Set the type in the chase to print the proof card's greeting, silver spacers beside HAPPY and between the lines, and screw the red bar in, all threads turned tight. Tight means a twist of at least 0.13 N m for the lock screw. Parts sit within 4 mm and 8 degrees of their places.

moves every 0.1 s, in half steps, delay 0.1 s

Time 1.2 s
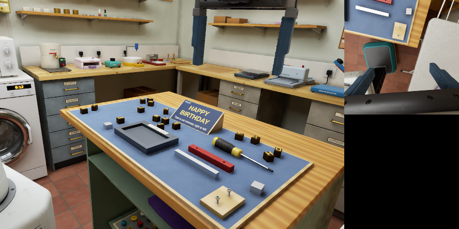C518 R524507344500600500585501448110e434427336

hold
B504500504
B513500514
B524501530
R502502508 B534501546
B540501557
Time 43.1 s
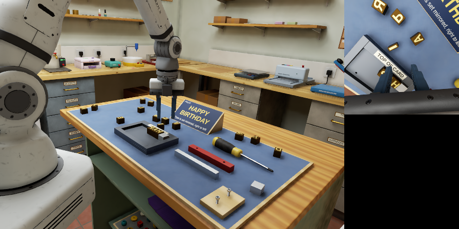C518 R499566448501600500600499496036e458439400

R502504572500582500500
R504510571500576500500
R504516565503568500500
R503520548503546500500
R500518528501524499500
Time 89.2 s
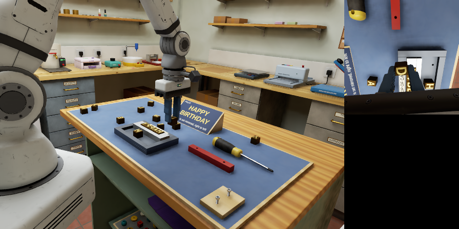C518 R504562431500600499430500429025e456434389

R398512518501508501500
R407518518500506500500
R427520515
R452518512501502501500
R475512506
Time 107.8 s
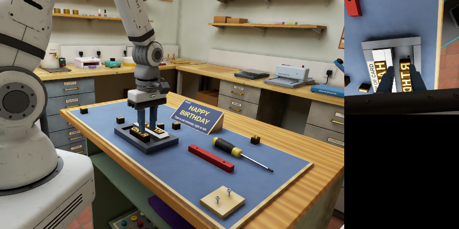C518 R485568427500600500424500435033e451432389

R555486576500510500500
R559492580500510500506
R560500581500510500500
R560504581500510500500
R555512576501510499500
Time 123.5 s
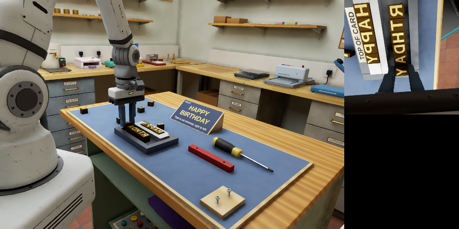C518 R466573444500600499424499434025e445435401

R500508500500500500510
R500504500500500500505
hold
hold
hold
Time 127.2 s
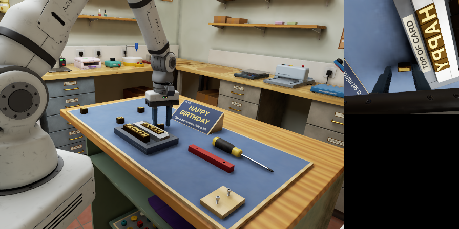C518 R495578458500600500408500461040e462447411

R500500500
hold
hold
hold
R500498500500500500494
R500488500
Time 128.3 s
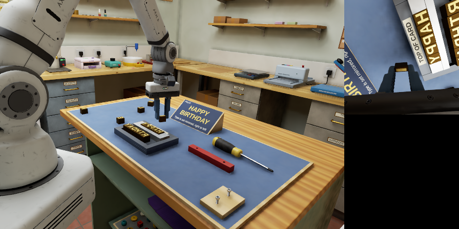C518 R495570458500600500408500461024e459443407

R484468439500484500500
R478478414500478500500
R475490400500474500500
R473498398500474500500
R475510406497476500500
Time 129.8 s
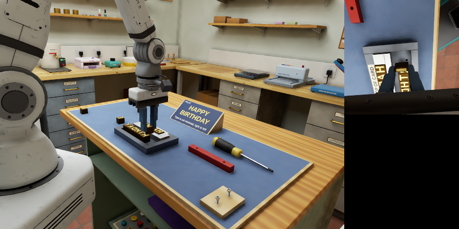C518 R486566423500600500424500435024e450431385

R550476543
R567494560
R577514567
R580528567
R576534566
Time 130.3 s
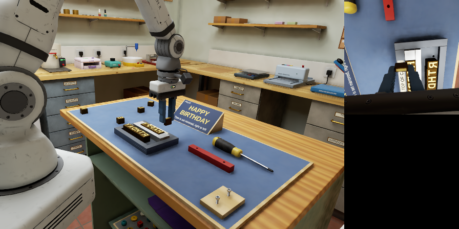C518 R502565436500600500424500435024e457435392

R560538553
R546538539
R526538520
R510536507
R501528501
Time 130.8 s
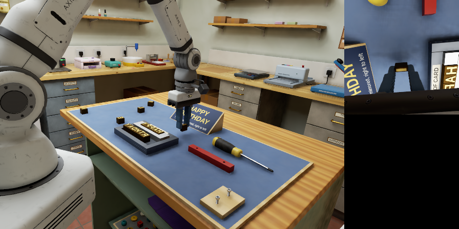C518 R514574447500600500424500435024e469446403

R500518500500500500516
hold
hold
hold
hold
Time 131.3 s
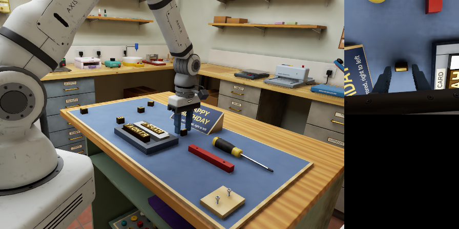C518 R514578447500600500424500435040e471448405

hold
R499490499
R499478499
R506464494
R513458490
R515472487
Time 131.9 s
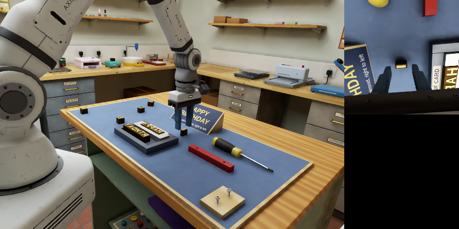C518 R515573446500600500424500435040e470446403

R511492489
hold
hold
hold
R500510500
R499520501
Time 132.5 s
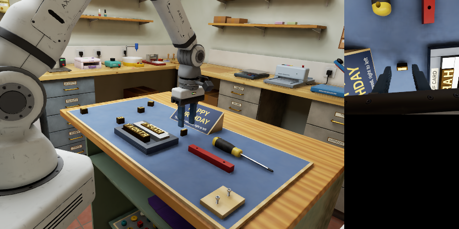C518 R516571444500600500424500435040e469445401

R497526500
R497528500499500499500
R500524500
R500520500
hold
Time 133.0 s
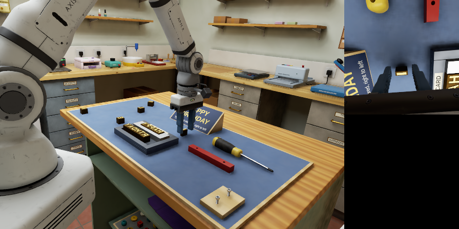C518 R516577444500600499424500435040e472448404

hold
hold
R500500500500500500480
hold
hold
hold
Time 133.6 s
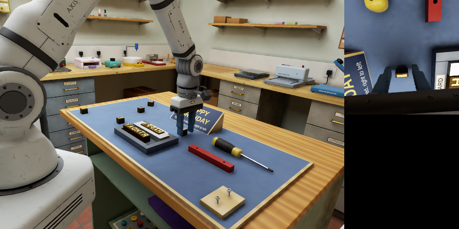C518 R516578444500600499424500435040e472448404

hold
hold
R500492500
R500480500500500500494
R494468494
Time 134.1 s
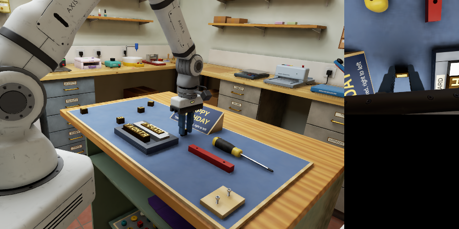C518 R516578444500600499424500435025e472448404

R486460486
R467458471
R446456452
R427458437
R419466429
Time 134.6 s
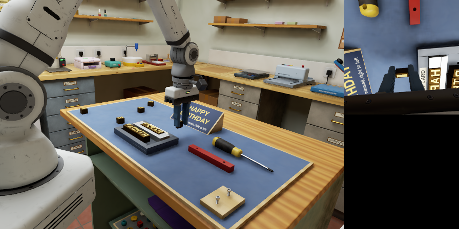C518 R510568439501600500424500435024e464440397

R420482430
R424500434500500503500
R439514448
R461522468
R483520486500500500500
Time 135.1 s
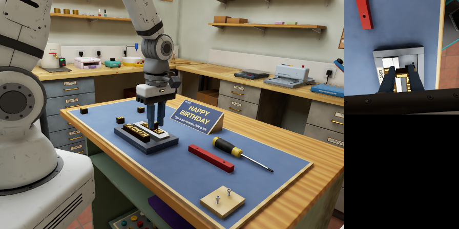C518 R490565422500600500424500435024e451431384

R496512496
hold
hold
hold
R497508500
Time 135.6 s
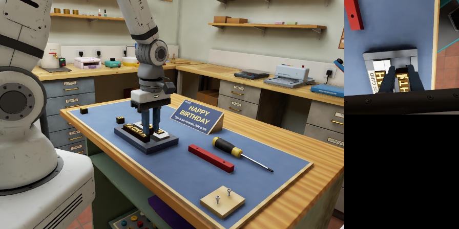C518 R488568420500600500424500435024e451431385

R496516501
R496524501
R499528501
R499524501
R499516501
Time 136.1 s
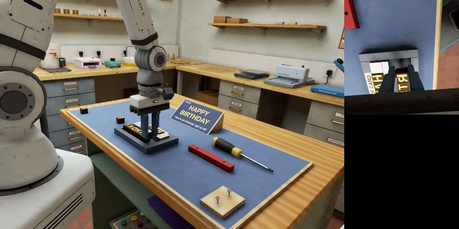C518 R487572420500600500424500435024e454433388

R499508501
R499504501
hold
R500500500499500499510
R500500500499500499505
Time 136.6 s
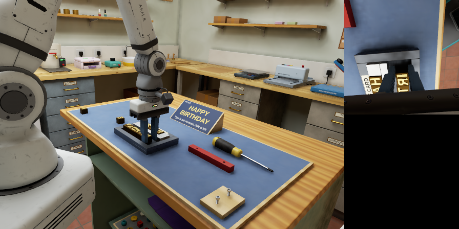C518 R487575420500600500424500435024e456434390

hold
hold
hold
hold
R500488500
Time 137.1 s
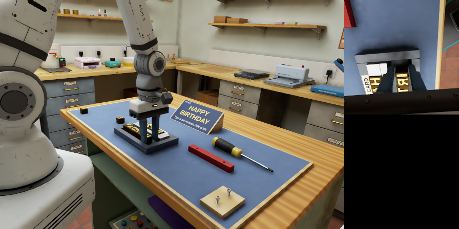C518 R487575420501600499424500435029e456434390

R500476503
R499472513500498500500
R497474525500494500500
R496476555499480501500
R494478581499464501500
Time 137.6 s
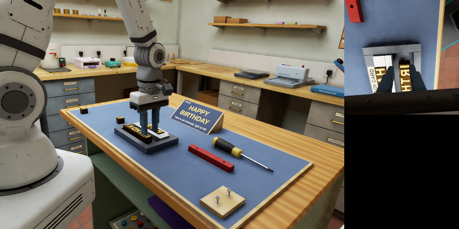C518 R487570423501600499426500433029e452432388

R493486599500448500500
R494490606501436501505
R493492608501430501500
R493494610500430500500
R493498610500430500500
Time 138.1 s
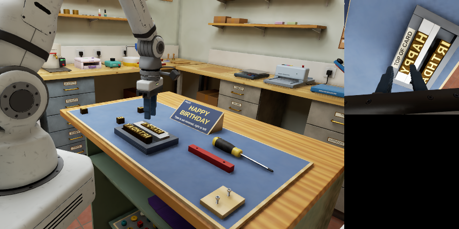C518 R485566451500600499471499404034e451436399

R493500610500430500500
R494500609501430501500
R493498608501430501506
R493500608501430501500
R493502610500430500500
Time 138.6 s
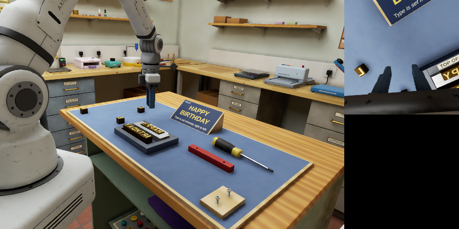C518 R483566480500600499534499406040e452445415

R493504610501430499500
R493504610501430499500
R493506608500430500500
R494508606500434500500
R494512600501446501500
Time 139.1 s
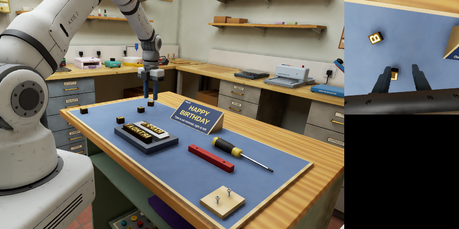C518 R481567509500600499583499445040e453460432

R494514586501460501500
R495516562501476499500
R498514540501490499500
R500506517
hold
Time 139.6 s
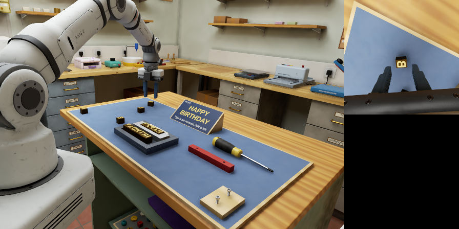C518 R480570526500600500595499468040e453477444

hold
hold
R499510499
R500518497
R500526497500502500500
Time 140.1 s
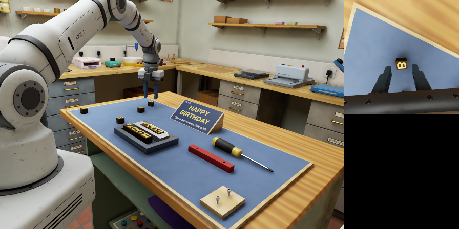C518 R480572526500600500595500468040e453478444

R500528497
R499526499
R500518500
R500508500
hold
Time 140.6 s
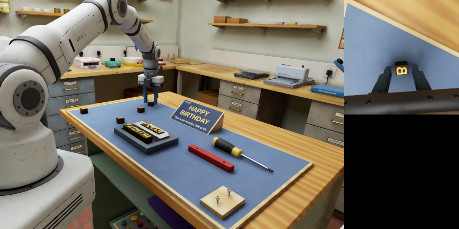C518 R480578526500600500594500467040e453480446

hold
R500500500501500501480
R500500500
hold
hold
hold
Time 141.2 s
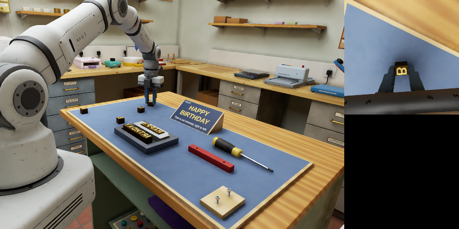C518 R480578526500600501594500467025e454480446

hold
R500496500500500500494
R500486500
R500474497
R500468489
R503468475500498500500
R505468446499490499500
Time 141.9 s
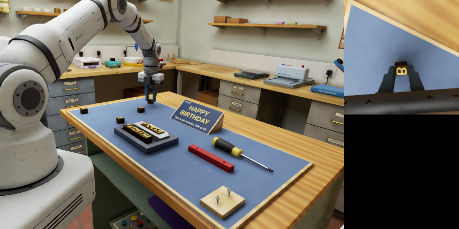C518 R480574525500600501594500467025e453477444

R508466421499482499500
R507470401500474500500
R509476391499468501500
R510480387499466501500
R509484388499466499500
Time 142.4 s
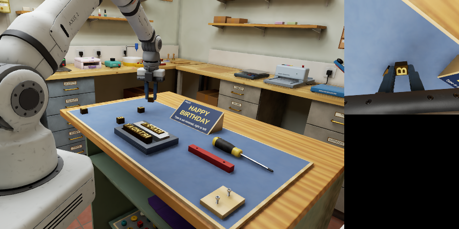C518 R482567507500600501598500482025e453459431

R509486388499466499500
R510488390497464500500
R512490388499464501500
R510494387499466501500
R510496387499466499500
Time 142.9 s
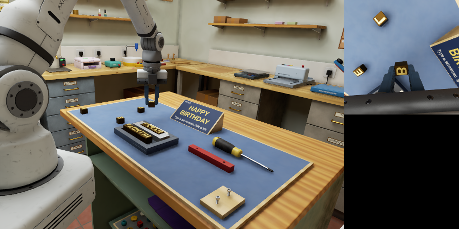C518 R484563475500600500599500517025e452444412

R510496387499466499500
R510498387499464499500
R512500388500464500500
R510504390499466501500
R510506390497468500500
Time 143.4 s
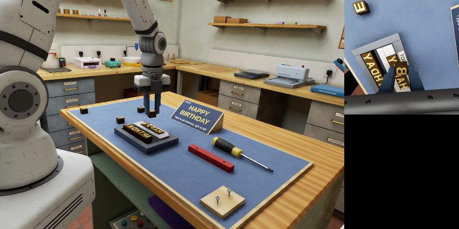C518 R487563445500600501588499547025e451435395

R510510395499472499500
R508514407499478499500
R506516433499488499500
R505516460500494500500
R503510483
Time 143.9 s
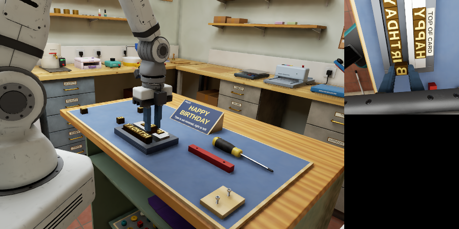C518 R489566420500600500576499565025e451431384

hold
hold
hold
R497510500
R496520499
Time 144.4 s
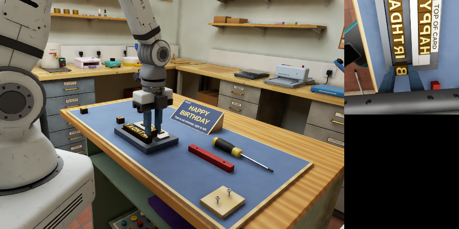C518 R489568418500600501576500565025e452431384

R496520501
R497512503
R497510503
R499512501
R500514500
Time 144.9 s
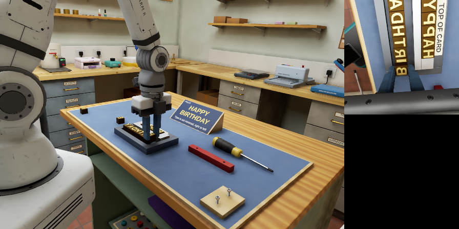C518 R488572418500600500576500565025e454433387

R500514500
R500512500
R500508500500500500510
R500504500500500500505
hold
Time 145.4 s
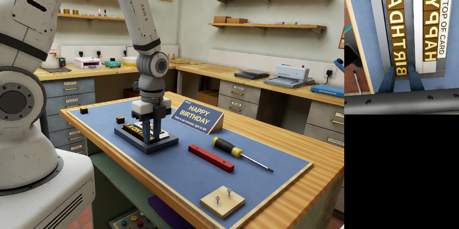C518 R489575418500600500576500565025e457434389

hold
hold
hold
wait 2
R501490501
R503478500
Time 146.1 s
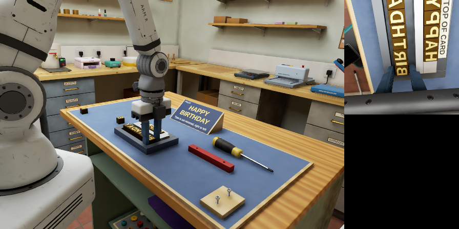C518 R488575418500600500576500565030e457434389

R510468496
R523468488
R551472477
R576478462
R591484455
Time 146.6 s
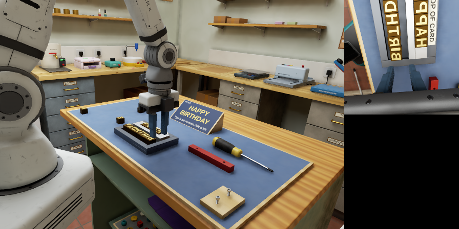C518 R496568415500600501576500565030e454432384

R596492454497500500505
R599498454
R600500452
R598504451
R596508454
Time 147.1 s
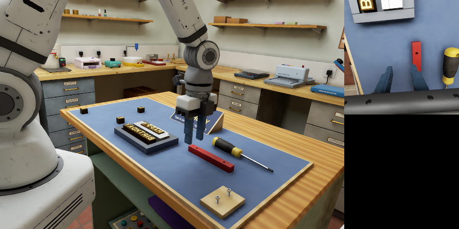C518 R521566403500600500576500565035e466435379

R591514458
R582518462
R555520473
R531518486
R513510496
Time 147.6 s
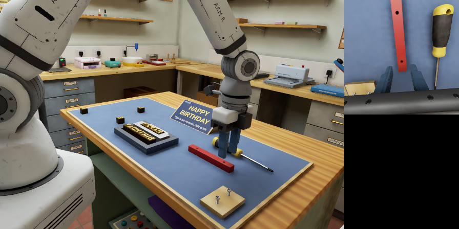C518 R541570393499600500576500565035e480443376

hold
hold
hold
hold
R499514499
R494526497
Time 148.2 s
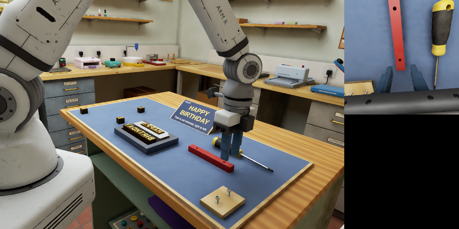C518 R542571393500600500576500565035e482444376

R494532497
R499528499501500499500
R500516500
R500504500
hold
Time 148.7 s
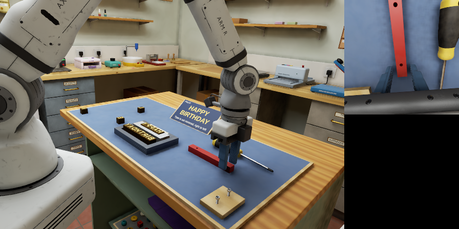C518 R541578393501600500576499565035e485446377

R500500500500500500476
hold
hold
hold
hold
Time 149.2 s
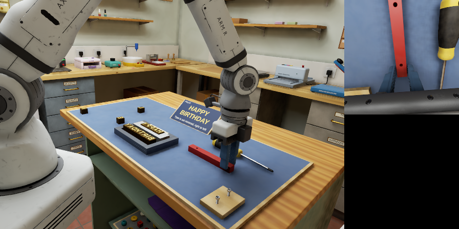C518 R541578393501600500576499565020e485446377

hold
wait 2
R500486500
R497472500
R487462504
R475460509
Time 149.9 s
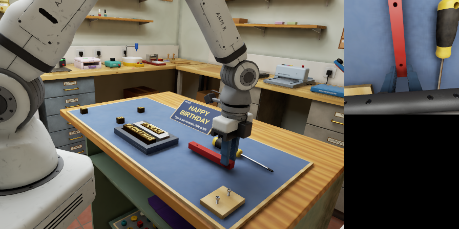C518 R541574393501600500576499565019e484445377

R448458522
R421458532
R403462539
R397468539
R394478539
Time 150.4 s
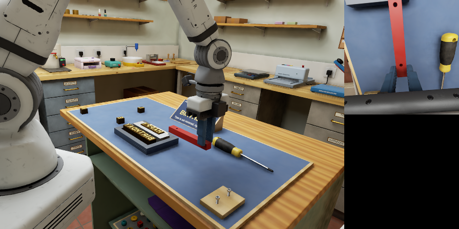C518 R523564400501600500576499565019e468436377

R392486542
R392494542
R392502542
R397514539
R408522536
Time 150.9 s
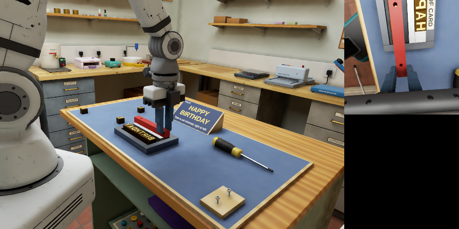C518 R495562410501600500576499565019e451430378

R437526525
R463522515
R485514507
hold
R500500500501500501500
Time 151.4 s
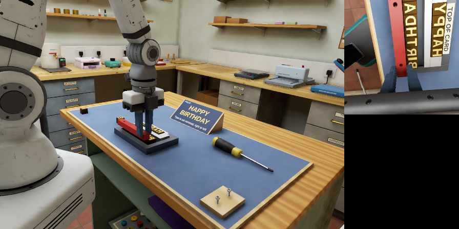C518 R483568415501600500576500565019e448430382

hold
hold
R499510501
R499520501
R499520501
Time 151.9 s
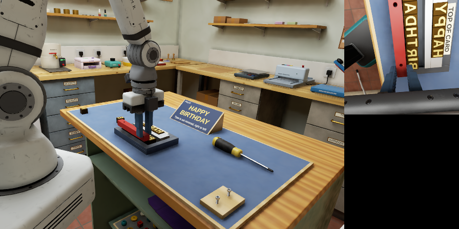C518 R483568415500600500576499565019e448430382

R501514501
R504506504
R510502507
R510498510
R510498510501500501500
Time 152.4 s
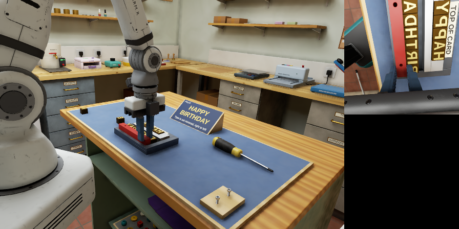C518 R484572416500600500575500566019e452432385

R509498508
R509498506
hold
R503500503
R500500500
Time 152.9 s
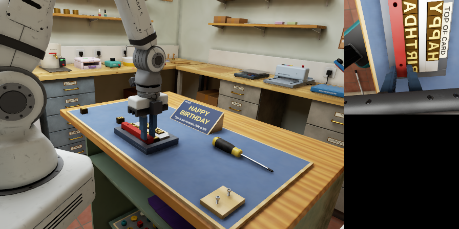C518 R486572418500600500575500566019e453432386

R500500500499502499500
R497500500494502494500
R496498501491500492500
R497498503493500493500
R497500503496500496500
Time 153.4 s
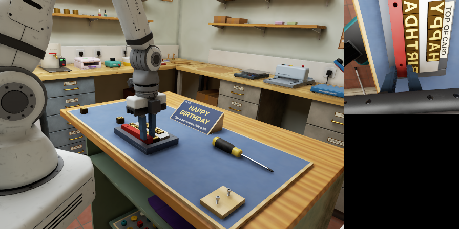C518 R485572418504600496576500566019e452432387

R499502501
R499502501
R497502500
R497502500500500500510
R497502500499500501505
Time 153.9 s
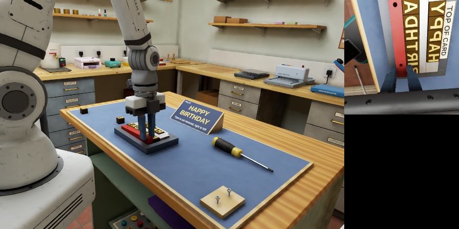C518 R485572418505600495576499565019e452432388

hold
hold
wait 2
R500494500
R501484496
R514474483501508501500
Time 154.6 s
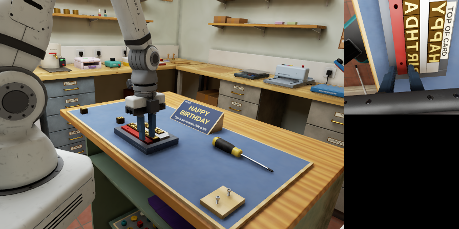C518 R485572418505600494576500565024e451432388

R529470464501518501500
R549476444503538500500
R561484429503556500500
R570490420501568501500
R574494416501572501500
